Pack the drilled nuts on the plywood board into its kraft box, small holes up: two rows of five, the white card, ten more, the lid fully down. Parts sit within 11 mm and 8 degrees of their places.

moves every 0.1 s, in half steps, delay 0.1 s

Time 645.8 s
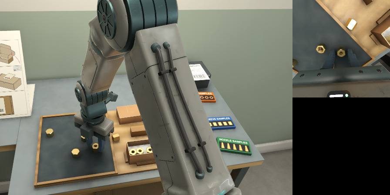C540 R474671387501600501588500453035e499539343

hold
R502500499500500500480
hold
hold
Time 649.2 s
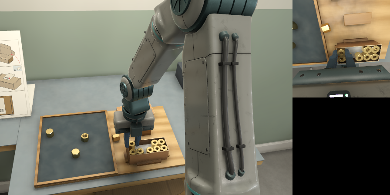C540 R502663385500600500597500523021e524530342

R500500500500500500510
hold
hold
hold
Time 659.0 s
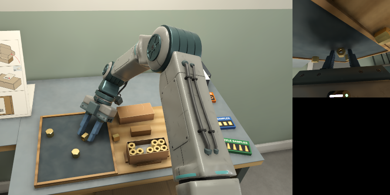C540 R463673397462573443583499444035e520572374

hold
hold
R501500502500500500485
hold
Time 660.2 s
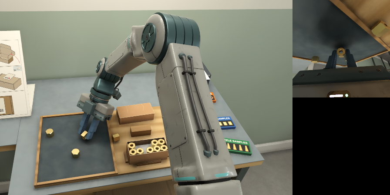C540 R463670397471585457583500444024e516562368

R502500499531500478500
R500500500532500480500
R500498500532500480500
R501498502531500478500
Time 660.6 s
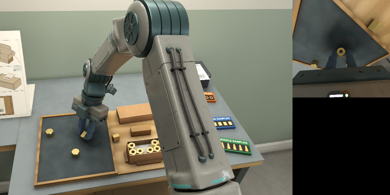C540 R463670397484596477583500443024e508552360

R500500500531500478500
R500500500529500479500
R501500502531500478500
R502500501531500478500
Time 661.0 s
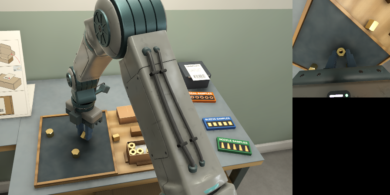C540 R464670397499600498582500443024e496546350

R500500500531500478500
R500498500532500480500
R500500500532500480500
R502500499531500478500
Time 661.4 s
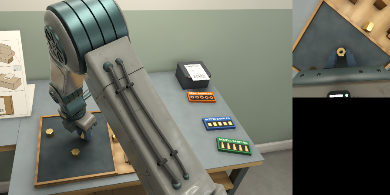C540 R463670397514597521583500444024e482544337

R502500501531500478500
R501500502531500478500
R501502502531500478500
R500504500531500478500
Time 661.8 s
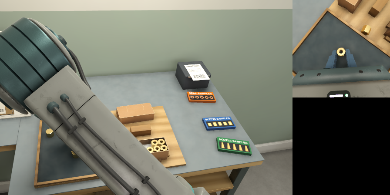C540 R464670398528587541583500444024e465550321

R502506499531500478500e429570419
R502512499527500479500
R502514501521500485500
R501508502
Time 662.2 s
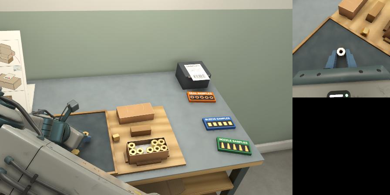C540 R463672398540571558583500444024e449566303

hold
hold
hold
R500500500500500500511
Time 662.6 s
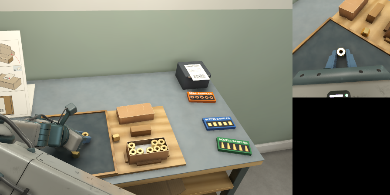C540 R463672398540570559583500444024e448568302

hold
hold
hold
R502500499495496504500
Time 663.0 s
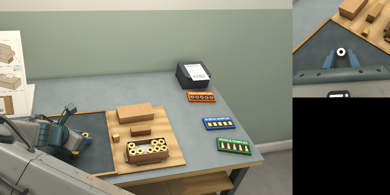C540 R463672398540570559583500444035e448568302

R502500499484488509500
R502498499477482513500
R500498500474480516500
R499498498471480515500
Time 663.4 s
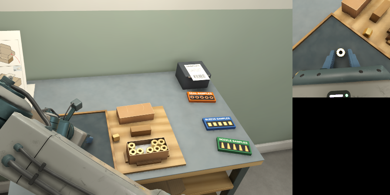C540 R464672398530579553588499452035e453560308

R499496498471480513500
R500496500471480513500
R498498501470478511500
R498498501470478511500
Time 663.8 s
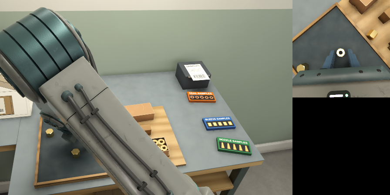C540 R464672397515591539594499465035e469547324

R500496500467480510500
R500496500467480510500
R500496500469480507500
R499498498468480505500
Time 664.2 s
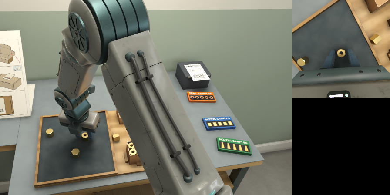C540 R464671398505598519598499480035e489543341

R499498498468480505500
R500498500476486503500
R500500500488494502500
R497500497496498501500
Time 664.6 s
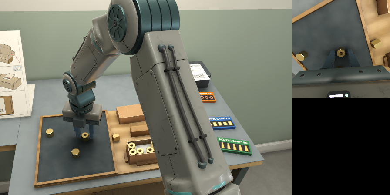C540 R463671398501600501600499491035e502546352

hold
hold
R502500501500500500481
hold
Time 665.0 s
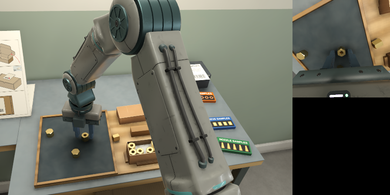C540 R463671397500600501600500492035e502546353

hold
R500502500500500500492
R502490499
R506468498
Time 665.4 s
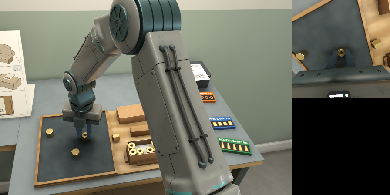C540 R464670397501600500600499492021e502546352

R529456493500494500500
R562460483500488500500
R589470477500484500500
R599474476500482500500
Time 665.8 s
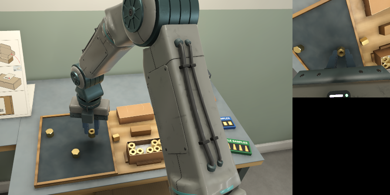C540 R475662394500600501600500499021e511538348

R601476476500480500500
R602476477498480501500
R601476476498480499500
R599478476499482498500e566470470
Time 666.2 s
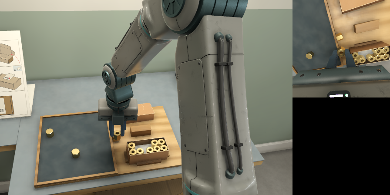C540 R493658390500600500599500511021e521531343

R583488479500484500500e556478477
R562504485500488500500
R538512493
R516508497499498498500
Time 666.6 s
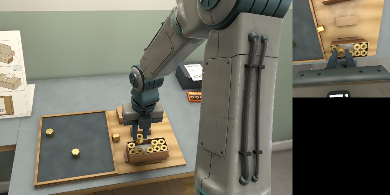C540 R509657386500600501598500522021e532527339

hold
hold
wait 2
R500510500
R499520498
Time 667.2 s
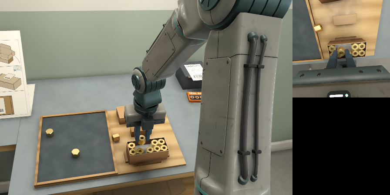C540 R510657386500600500598499522021e533527339

R498524499500498500500
R494522500
R492518500
R492516500
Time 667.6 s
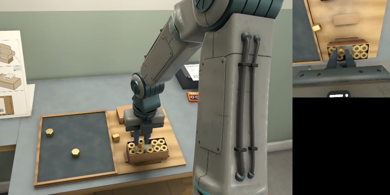C540 R509662386500600500597499523021e531530343

R494508500
hold
hold
R500500500
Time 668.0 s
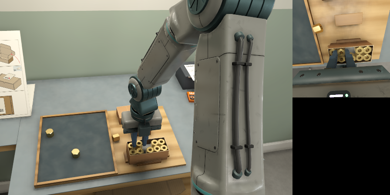C540 R508664386500600500597499523021e530530344

R500500500500500500510
hold
hold
hold
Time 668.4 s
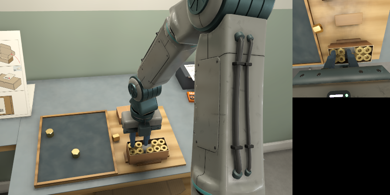C540 R508664386500600500597499523031e530530344

R500498500498502501500
R496488501496506499500
R493480504493512498500
R488484508489522497500
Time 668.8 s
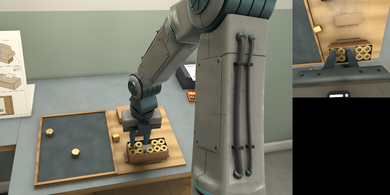C540 R508662386501600498598500520031e531530344

R486494510483530499500
R485502511479534500500
R483502512479534500500
R483502512482534501500
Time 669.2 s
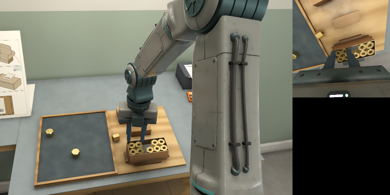C540 R505661388500599486600500499031e530533347

R483502512482534501500
R485500511480534504500
R482500510481534506500
R482500510481534508500
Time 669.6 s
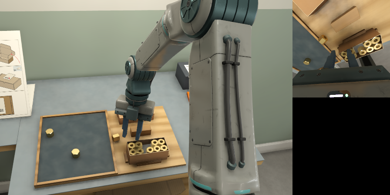C540 R501661391492596472596500471031e531539354

R483500512481534508500
R483502512481534508500
R483502512482534510500
R485500511485534511500
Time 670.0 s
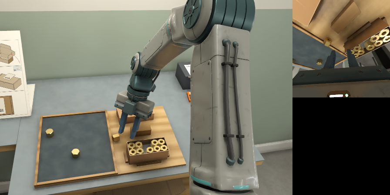C540 R497661393479591463586499449031e533544358

R485500511485534511500e531522518
R483500512485534513500
R483502512486534515500
R485500511486534515500
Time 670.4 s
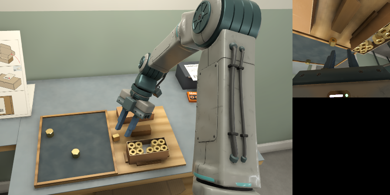C540 R494662395464585461573500431031e538548361

R483500512488534514500
R483504512488532516500
R485512511491532517500
R486526508492528515500
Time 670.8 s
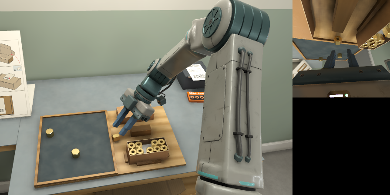C540 R490662397446576465554499416031e544551363

R490536507495522510500
R494528502495512506500
R498510501499504502500
R500500500
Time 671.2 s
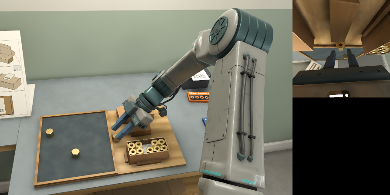C540 R488668398437571469543499410031e549557366

hold
R500502500500500500504
R500512500
R500522500
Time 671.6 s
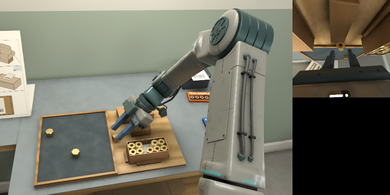C540 R488668398437571470543500410035e549557366

R500526500
R500524500
R500514500
hold
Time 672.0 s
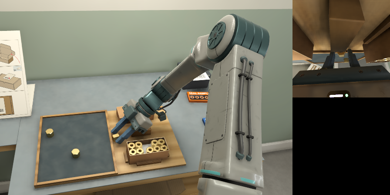C540 R488673398437571470543500410035e549561368

hold
R500500500500500500485
hold
hold
R500500500500500500493
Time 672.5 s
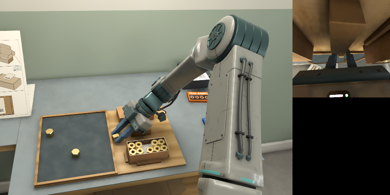C540 R488673398437571470543500410024e549561368

R500496500
R499478498503500495500
R498462499505500490500
R494466495511500480500
R493484496514500471500
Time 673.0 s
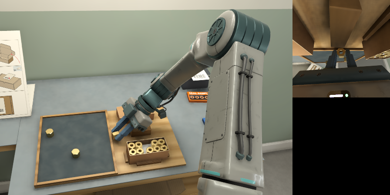C540 R488668398440575472543500410024e545554365

R490494495517500466500
R490498495518500463500
R490498495518500463500
R490500495516500464500
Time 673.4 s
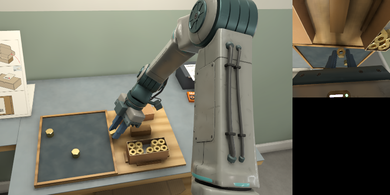C540 R487667397458588480543500410024e534546360

R490500495516500464500
R492500494516500464500
R492498494518500463500
R492498494516500464500
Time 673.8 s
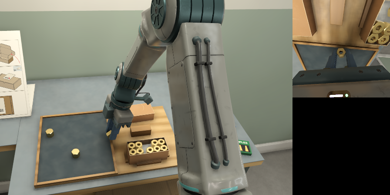C540 R485667396482598491543500410024e516540352

R490498495516500464500
R490500495516500464500
R490500495518498463500
R493500496518500463500
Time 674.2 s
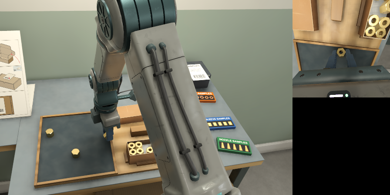C540 R483667395507600503543500410024e496539342

R492500494518500463500
R492500494516500464500
R492500494516500464500
R493500496518500463500
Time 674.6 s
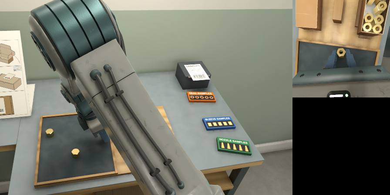C540 R480666394535592517543500410024e473546328

R490500495518500463500
R490502495518500463500
R493512496515500468500
R495522497513500473500
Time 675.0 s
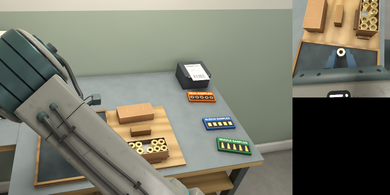C540 R478666394557578527543501410024e457558317

R497528497507500483500
R499526498
R500516500
hold
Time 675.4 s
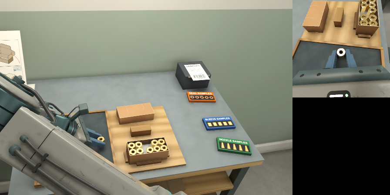C540 R478671393564570531543500410024e452566315

hold
hold
R502500499500500500511
hold
